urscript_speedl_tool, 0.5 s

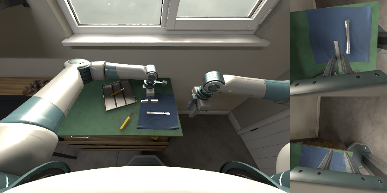R 287 546 300, 0 100 0, -1 0 -100, 46. L 28 594 419, 0 100 0, 3 0 -100, 24. Base. Head 0 52. Camera 689, 0 79 61, 100 0 0

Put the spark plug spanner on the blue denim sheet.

speedl(in_tool([0.000, 0.000, 0.000, 0.00, 0.00, 0.00]), a=5) # right
rq_move(163) # right
speedl(in_tool([0.092, 0.051, 0.077, -0.01, 0.01, 0.10]), a=5) # left
rq_move(217) # left
set_base([0.000, 0.000, 0.000])
set_head([0.00, 0.00])
